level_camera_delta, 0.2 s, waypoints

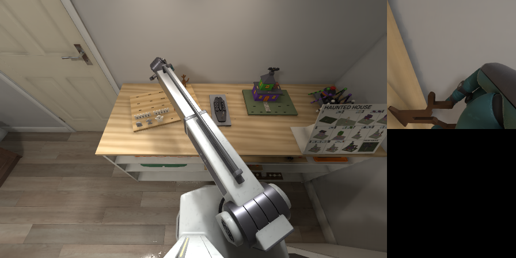R -154 675 862, 43 89 14, -29 0 96, 8, tips 21 26 122, 21 69 123, 6 29 74, -8 26 70, -17 29 63. Base. Head 0 57. Camera 799, 0 84 54, 100 0 0

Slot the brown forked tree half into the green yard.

R500504501500500500501t500500500i500500499m500500500r500500498l501501501 B500500500
